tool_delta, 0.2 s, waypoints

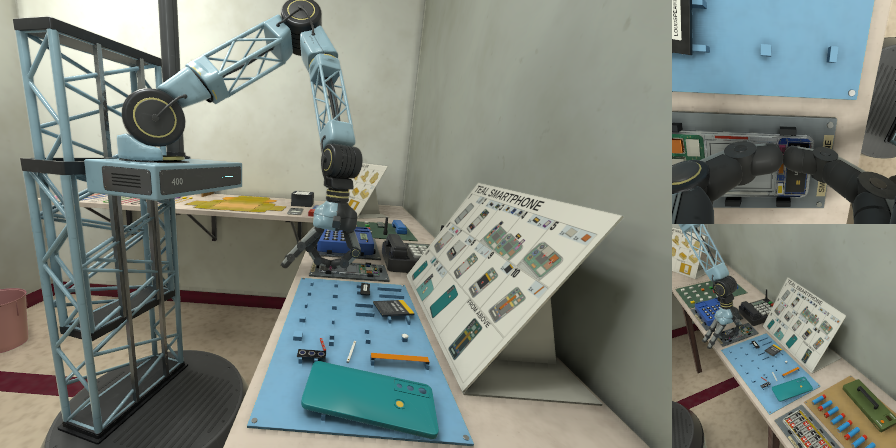R 3 298 789, -4 100 -5, -100 -4 3, 0, tips 0 -13 158, 30 115 165, 0 9 160, -30 116 164. Camera 314, 1 22 97, 100 -6 0

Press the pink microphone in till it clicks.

R500500501500500500501t500502499i500500500m500498499r500503498
